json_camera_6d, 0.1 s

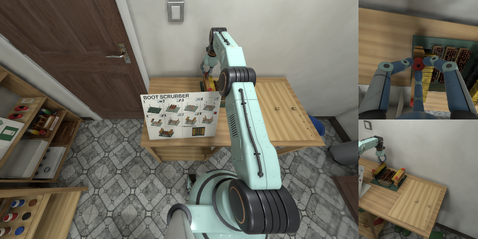R 197 -331 848, 0 40 92, 93 35 -15, 25, tips 0 -20 146, 19 10 146, -17 11 145. Base. Head 0 62. Camera 741, 0 -47 -88
{"arm": {"position": [0.197, -0.331, 0.848], "rotation": [0.379, -0.850, 0.366, 0.925, 0.349, -0.149], "gripper": 0.025, "thumb": [0.000, -0.020, 0.146], "index": [0.019, 0.010, 0.146], "middle": [-0.017, 0.011, 0.145]}, "base": [0.000, 0.000, 0.000], "head": [0.001, 1.082]}

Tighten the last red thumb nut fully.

{"arm": {"position": [0.197, -0.331, 0.849], "rotation": [0.376, -0.851, 0.366, 0.926, 0.346, -0.147], "gripper": 0.010, "thumb": [0.000, -0.014, 0.144], "index": [0.012, 0.008, 0.144], "middle": [-0.013, 0.006, 0.144]}, "base": [0.000, 0.000, 0.000], "head": [0.001, 1.082]}
